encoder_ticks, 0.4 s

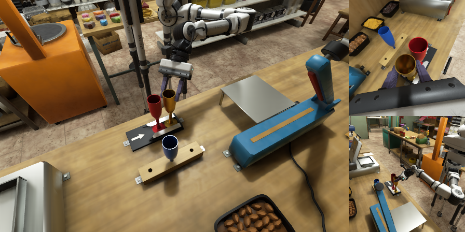R joints -46 90 80 128 113 60 -41, 700 -238 163, 48 -55 -68, -75 -66 0, 44. Torso joints 638. Base. Camera 1094 -413 572, -57 28 -77, 46 88 -3
1528,3069,2963,3510,3332,2728,1586,44,638,0,0,2048

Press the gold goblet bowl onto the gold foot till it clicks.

1531,3059,2981,3507,3345,2724,1585,34,638,0,0,2048
